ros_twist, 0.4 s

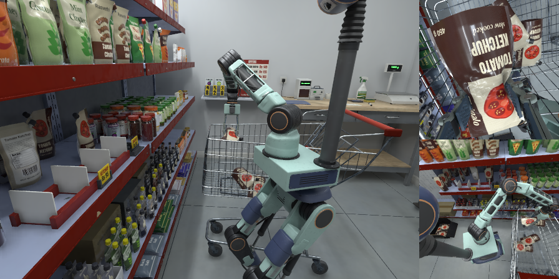R 64 -513 890, 6 16 -99, -95 30 -1, 56. Base. Camera 546 798 1317, -24 -92 -32, -97 25 2

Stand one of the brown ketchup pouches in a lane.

twist: {linear: {x: 0.094, y: 0.057, z: 0.222}, angular: {x: 0.15, y: 0.41, z: 0.49}}
gripper: {position: 0.053}
cmd_vel: {linear: {x: 0.000, y: 0.000}, angular: {z: 0.000}}
